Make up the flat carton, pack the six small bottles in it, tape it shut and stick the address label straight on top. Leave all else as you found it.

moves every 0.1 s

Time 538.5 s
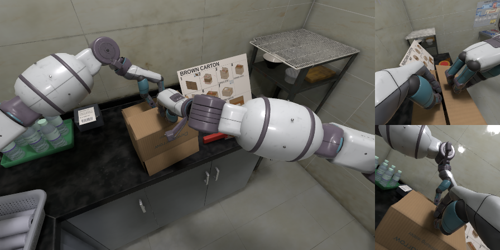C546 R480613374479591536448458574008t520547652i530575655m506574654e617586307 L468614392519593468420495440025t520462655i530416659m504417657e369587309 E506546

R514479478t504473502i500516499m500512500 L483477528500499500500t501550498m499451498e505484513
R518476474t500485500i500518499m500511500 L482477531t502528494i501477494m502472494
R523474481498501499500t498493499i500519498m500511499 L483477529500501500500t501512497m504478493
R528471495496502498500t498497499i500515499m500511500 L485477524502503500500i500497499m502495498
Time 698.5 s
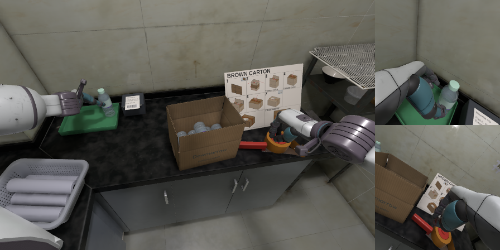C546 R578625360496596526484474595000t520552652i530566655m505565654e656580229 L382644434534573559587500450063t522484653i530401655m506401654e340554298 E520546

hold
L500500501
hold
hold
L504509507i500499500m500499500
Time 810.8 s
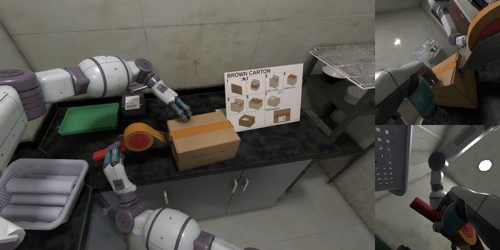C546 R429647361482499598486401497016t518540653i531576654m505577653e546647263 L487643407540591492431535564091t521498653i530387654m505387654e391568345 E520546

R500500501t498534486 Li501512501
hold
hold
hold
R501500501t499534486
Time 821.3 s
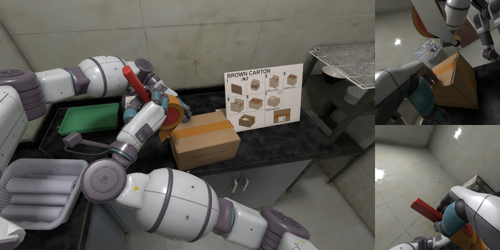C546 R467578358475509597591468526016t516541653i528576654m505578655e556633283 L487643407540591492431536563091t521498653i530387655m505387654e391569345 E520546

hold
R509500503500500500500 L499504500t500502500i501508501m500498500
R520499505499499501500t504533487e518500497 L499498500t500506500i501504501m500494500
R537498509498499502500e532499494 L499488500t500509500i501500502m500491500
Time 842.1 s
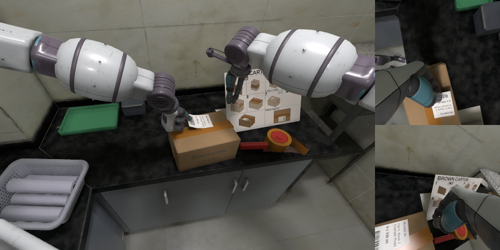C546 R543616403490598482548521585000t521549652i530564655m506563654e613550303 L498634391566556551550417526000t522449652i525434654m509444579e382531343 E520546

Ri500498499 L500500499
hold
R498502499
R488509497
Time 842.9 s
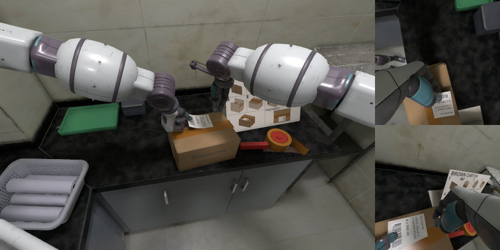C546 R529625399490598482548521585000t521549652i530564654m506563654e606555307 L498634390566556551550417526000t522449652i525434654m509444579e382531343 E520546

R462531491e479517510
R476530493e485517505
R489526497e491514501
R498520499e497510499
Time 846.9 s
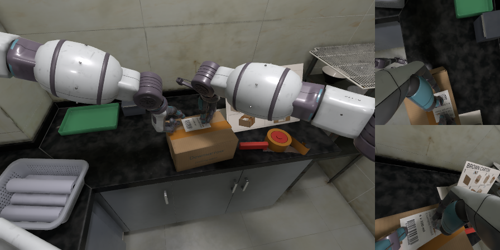C546 R518638397490598483548520585000t519546652i530560653m506562653e599563310 L489632389566555551550417525005t522460654i524425655m509446593e373531337 E520546

R489507496 L465475491502500494500e451512458
R486507496 L461470491502500493500i500499501
R482508495 L461470491502500492500
R480508494 L465472491502500493500
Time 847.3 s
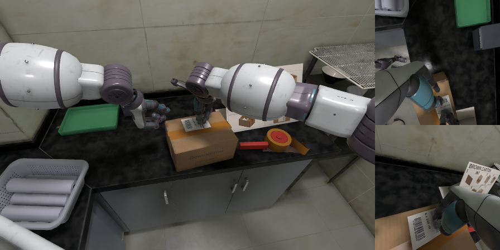C546 R513638395490598483548520585000t520547652i531560652m506562653e597564311 L473619384571547553541412523005t522460654i524424655m509446593e353536319 E520546

R480507494 L471477493502500494500
R479508493 L483487497
R479508494
R479508494499500500500t501502500e486501506
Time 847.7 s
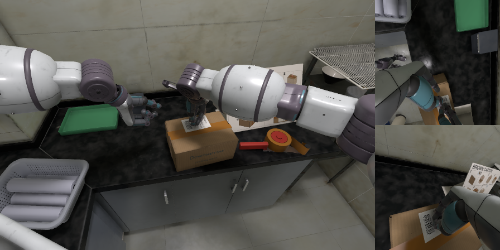C546 R505638393490598483548520585000t520547652i531561653m506562653e593565313 L467614383573543553538410521005t522460654i524424655m509446593e345539307 E520546

R480508495i500504502
R480508498
R482508504
R491508512
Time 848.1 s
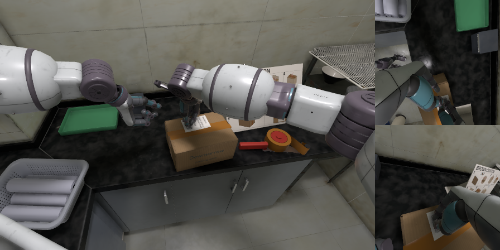C546 R499638394490598483548520585000t520546652i530559652m506562653e587564315 L467614383573543553538410521005t522460654i524424655m509446593e345539308 E520546

R502507518
R518507517
R529507514t501503499e513499495
R536507511e519498493
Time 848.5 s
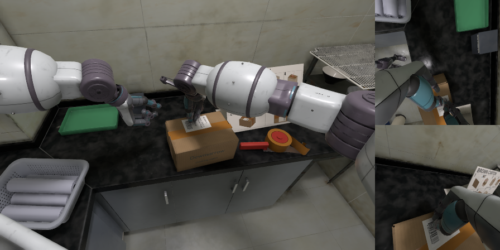C546 R505639400490598482548521585000t519545652i530558652m506561653e588564315 L468614383573543553538410521005t522460654i524424655m509446593e345539307 E520546

R537506509t501503499e520498492
R534507505i501507502
R530506500
R523507487t501502499 L500501501
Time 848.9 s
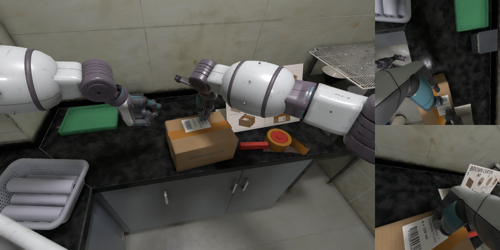C546 R517639401489598482548521585000t519546652i530560652m506561653e595563312 L468614383573543553538410522005t522460654i524424655m509446593e345538307 E520546

R515506476
R505507471e518501491
R495507474
R482507480t502513496i500497499m500498499
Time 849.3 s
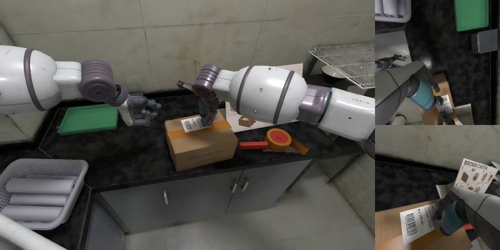C546 R518638392489598483548520585000t520547651i531562653m506562653e602563308 L467614382573543553538410522005t522460654i524424655m509446593e344539307 E520546

R472508486t503525490i500488495m501493497
R465507489t504528488i499486494m501492496
R465507490t503519492i499492496m501495497
R468506491t502511496i498500500m500498499e479503509
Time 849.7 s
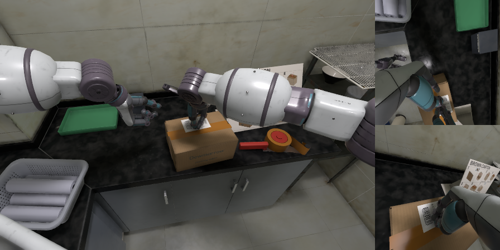C546 R506638387490598483548520585000t519552650i533558651m506561652e596565311 L467614382573543553538410522005t522460654i524424655m509446593e345539307 E520546

R474506492t501503499i498505502m499501501e482501507
R483506494t500496501i499508504m499503502
Rt500495501i500507503
hold
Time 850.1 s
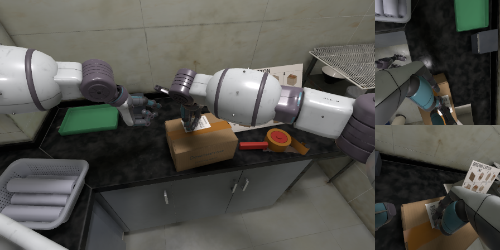C546 R501638386490598483549520585000t518548651i531561653m506562654e592565313 L467614383573543553538410522005t522460654i524424655m509446593e345538307 E520546

hold
Rt501505499i501502501m500500499
R498505499t501502499i502505501m500503500 Lt500502500i500498500
R498498499t501490501i501518504m500514502 Lt500505500i499494500
R502488499t500475502i502531504m500520502 Lt500509500i499491500
R510476500t501472502i501533503m500523501 Lt500511500i498489500
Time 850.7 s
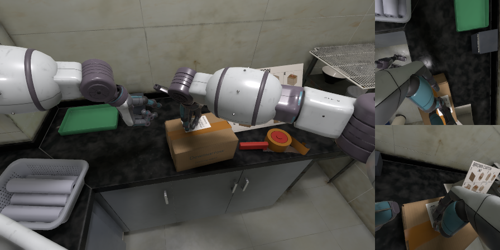C546 R500637385490598482548520585006t519543651i532568654m506570654e592564313 L467614382573543553538410522009t521463654i523421655m509446593e345539307 E520546

R522469501t501481500i499522499m500516499 Lt500512499i499489499
R533467501t501492500i498508499m500512500e526478491 Lt500509499i499491499
R542469502t501499500i498501499e531478487 Lt500506500
R546471502e534480484
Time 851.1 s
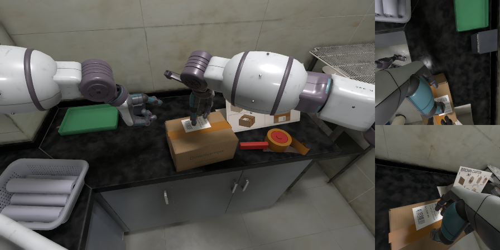C546 R512624386490598483548520585054t520520653i531596655m506592655e602556309 L467614382573543553538410521029t521476653i522408654m509446593e345539307 E520546

R547472503m500501500
R547472503t501501501i500499500
R546472503
R543475502e526484482
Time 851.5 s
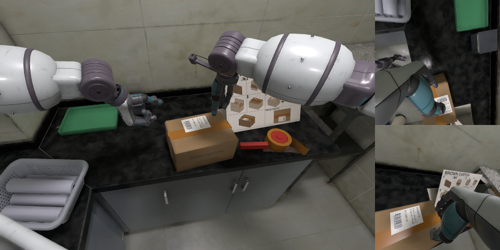C546 R531612387490598482548521585052t521521653i531594655m505593655e615550302 L467614382573543553538410521031t521478653i522407654m509446593e345538306 E520546

R534481501t500502500i499499500
R524486501
R513494501
R506497501
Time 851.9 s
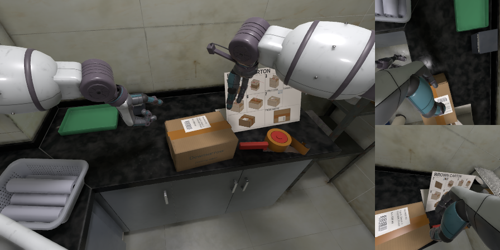C546 R541606387489598482548521585050t521523653i530594655m505593655e621546297 L467614382573543553538410522031t521478653i522407654m509446593e345539307 E520546

hold
hold
hold
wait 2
L500500499
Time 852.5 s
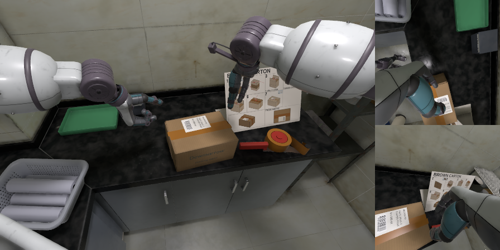C546 R542606387490598482548521585050t521523653i530593655m505593655e622546297 L467614382573543553538410522031t521478653i522407654m509446593e345538307 E520546

hold
hold
hold
hold
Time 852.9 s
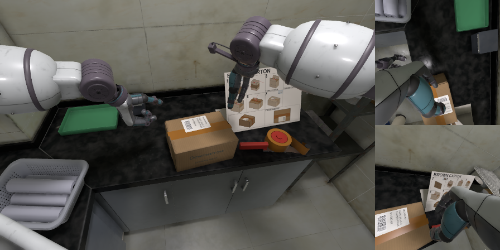C546 R542606387490598482548521585050t521523653i530593655m505593655e622546297 L467614382573543553538410522031t521478653i522407654m509446593e345539307 E520546

hold
hold
hold
hold
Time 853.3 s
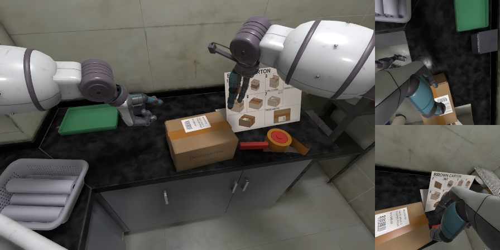C546 R542606387490598482548521585050t521523653i530593655m505593655e622546297 L467614382573543553538410522031t521478653i522407654m509446593e345539307 E520546

done
